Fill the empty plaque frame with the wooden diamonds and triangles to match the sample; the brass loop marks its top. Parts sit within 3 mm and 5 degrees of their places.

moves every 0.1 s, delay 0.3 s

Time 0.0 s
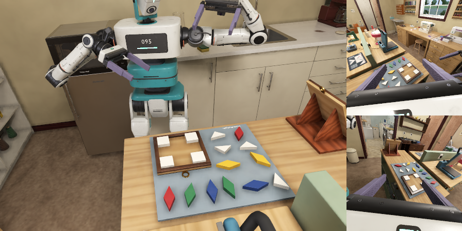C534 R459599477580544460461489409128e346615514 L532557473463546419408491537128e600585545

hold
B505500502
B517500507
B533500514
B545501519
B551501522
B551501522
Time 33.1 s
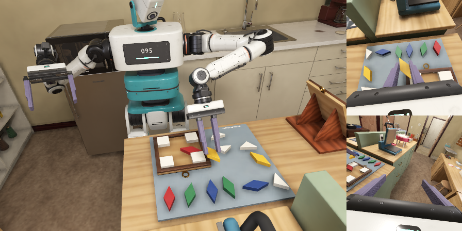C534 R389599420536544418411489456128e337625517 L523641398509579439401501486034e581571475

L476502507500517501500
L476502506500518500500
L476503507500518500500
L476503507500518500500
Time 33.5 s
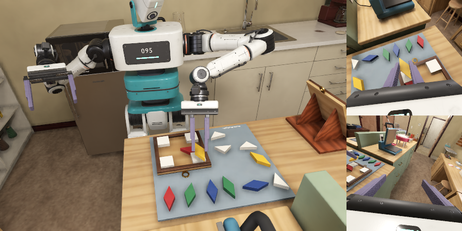C534 R389599421536544418411489456128e337625517 L512641401492579439401500513034e583572477

L476504507500518500500
L477505507501517501500e498499498
L480507506501515501500
L483508505500513500500
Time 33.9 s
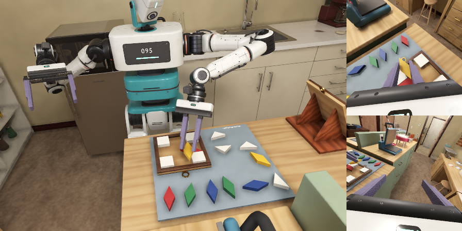C534 R389599421536544418411489456128e337625517 L502643404476579443409501541034e583573477

L489510504500509500500
L494510502500504500500
L498507501
L500504500
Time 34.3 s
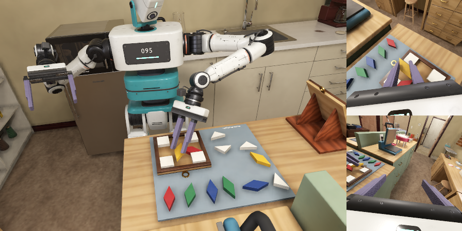C534 R389599420536544418411489456128e337625517 L494647406465579450419500558034e582573475

hold
hold
hold
L500502500
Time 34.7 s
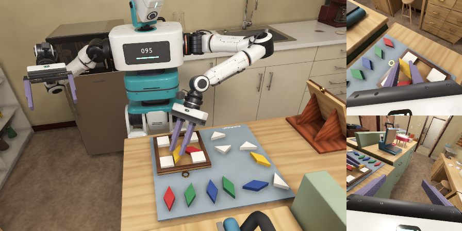C534 R389599420536544418411489456128e337625517 L494649407465579450419500558034e581575474

L500505500
L500506500
L500506500
L499504502
L498502503
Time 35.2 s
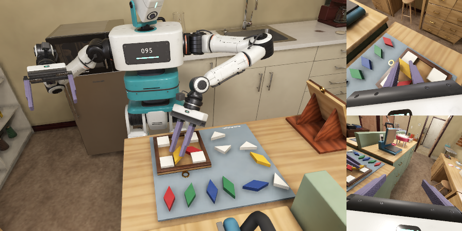C534 R389599420536544418411489456128e337625517 L494650407465579450419500558034e581576474

L498501503
L499502502
L499504501
L500506501
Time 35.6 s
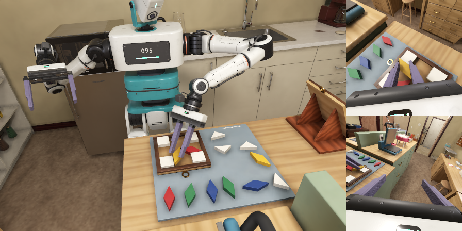C534 R389599420536544418411489456128e337625517 L493652407465579450419500558034e581577474

L500506500
L500504500
hold
hold
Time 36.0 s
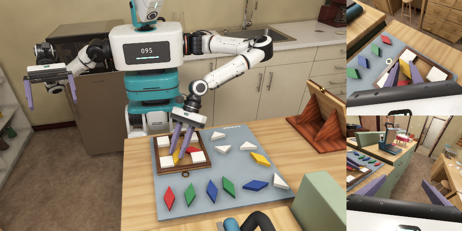C534 R389599420536544418411489456128e337625517 L493654408465579450419500558034e581578474

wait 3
L500501501
hold
hold
L500501501500500500514
L500501501500500500506
hold
hold
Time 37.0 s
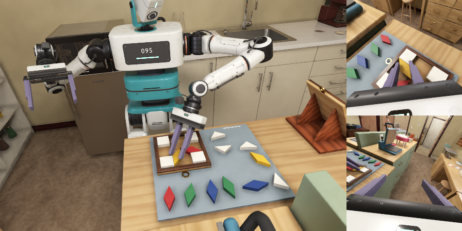C534 R389599420536544418411489456128e337625517 L493654408465579450419501558034e581578474

L500499499
hold
hold
hold
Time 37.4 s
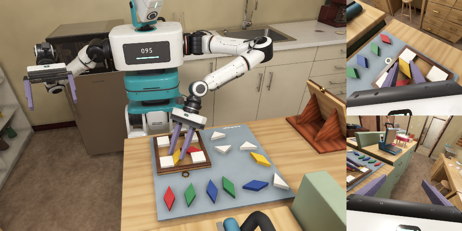C534 R389599420536544418411489456128e337625518 L493655408465579450419500558040e581578474

L500492500e500492501
L500484497500499500508
L498480487500498500500
L496479474500496500500
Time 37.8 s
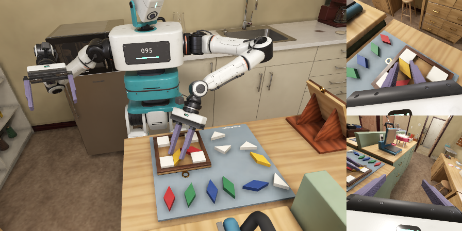C534 R389599420536544418411489456128e337625517 L493653408465579450419500558040e581577474

L495483464500494500500
L495489458500493500500e476491480
L494494455500492500500
L494497454500492500500
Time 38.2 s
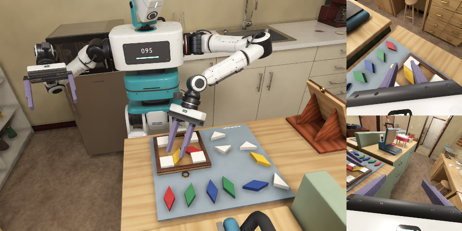C534 R389599421535544418411489456128e337625518 L491644395468579447414500552048e576573470

L495502455500492500500
L495505456499493500500
L496510462499494500500
L497513470499495500500
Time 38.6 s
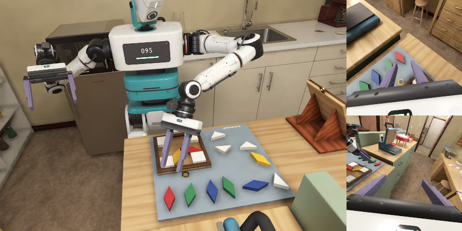C534 R389599420535544418411489456128e337625517 L489643377474579445409500542048e563573460

L498513483499497500500
L499511493
L501508498499499500500
L501504499
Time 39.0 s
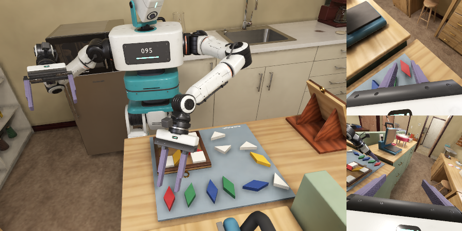C534 R389599420535544418411489456128e337625517 L487648364478579443407500536048e554577454

hold
hold
hold
L500507501
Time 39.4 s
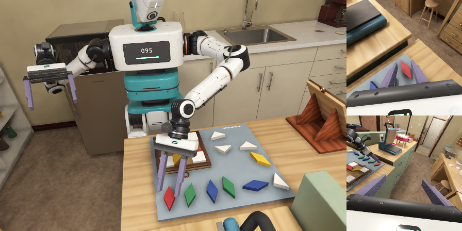C534 R389599420536544418411489456128e337625518 L487650364478579443406500535048e553579454

L500513501500499500500e498503499
L499514501e497502499
L499510500
L500507500
L500504500
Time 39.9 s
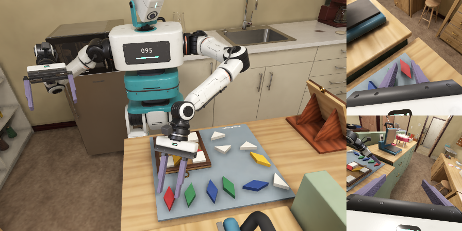C534 R389599420536544418411489456128e337625518 L487654364479579442406500534048e552580454

L500502500
hold
L500500500500500500482
hold
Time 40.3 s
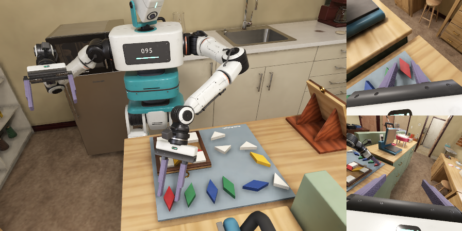C534 R389599420536544418411489456128e337625517 L487657364479579442406500534048e552581453

hold
hold
hold
hold
L500500500500500500494
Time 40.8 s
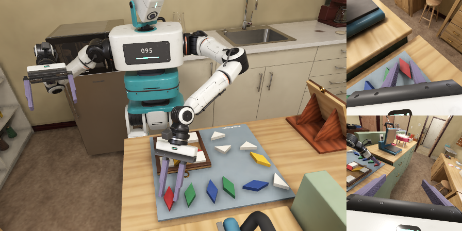C534 R389599420536544418411489456128e337625517 L487657364479579442406500534034e552581453

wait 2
L500491501
L500481502
L500474506500496500500
L500473512500492500500
L500479518500487500500
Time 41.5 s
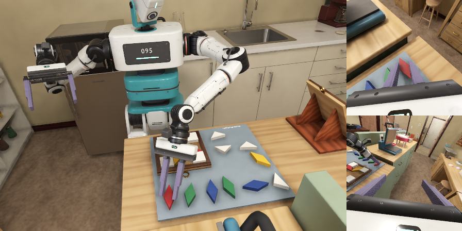C534 R389599420536544418411489456128e337625517 L487653364479579442406500534034e553579454

L500487524500483500500
L500493526500482500500
L500495527501482499500
L500496527501483499500e488488498
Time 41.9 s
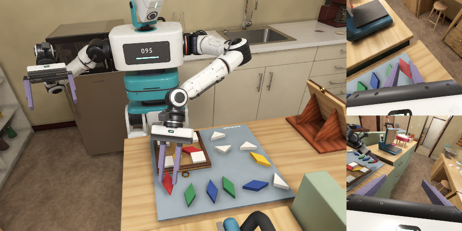C534 R389599420536544418411489456128e337625517 L487643372490579439401500516034e553572455

L499497527500482500500
L500498527500482500500
L500499527501482500500
L500499527501482500500
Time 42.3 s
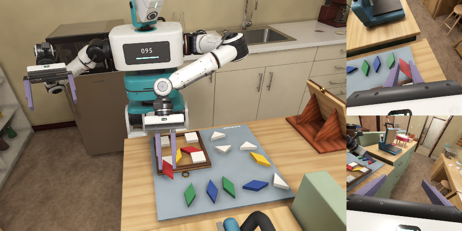C534 R389599420536544418411489456128e337625517 L487641385507579438401500489034e549567454

L500500527500482499500
L500501527500482499500
L499502528501482500500
L500502528500482500500e480498497
